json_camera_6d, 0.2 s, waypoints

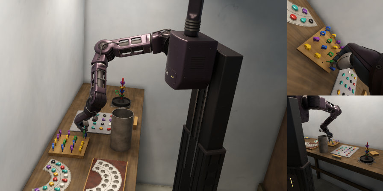R -282 169 1525, 9 79 60, -99 3 10, 0, tips 12 33 105, 15 43 105, 5 36 57, -8 35 51, -18 33 46. Base. Camera 1740, 10 -91 -41
{"arm": {"position": [-0.282, 0.169, 1.525], "rotation": [-0.065, 0.609, -0.791, -0.994, 0.030, 0.105], "gripper": 0.000, "thumb": [0.012, 0.033, 0.105], "index": [0.015, 0.043, 0.105], "middle": [0.005, 0.036, 0.057], "ring": [-0.008, 0.035, 0.051], "little": [-0.018, 0.033, 0.046]}, "base": [0.000, 0.000, 0.000]}

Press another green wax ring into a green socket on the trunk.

{"arm": {"position": [-0.281, 0.160, 1.525], "rotation": [-0.058, 0.615, -0.787, -0.995, 0.030, 0.097], "gripper": 0.000, "thumb": [0.014, 0.040, 0.103], "index": [0.015, 0.041, 0.104], "middle": [0.005, 0.036, 0.057], "ring": [-0.008, 0.035, 0.051], "little": [-0.018, 0.033, 0.046]}, "base": [0.000, 0.000, 0.000]}
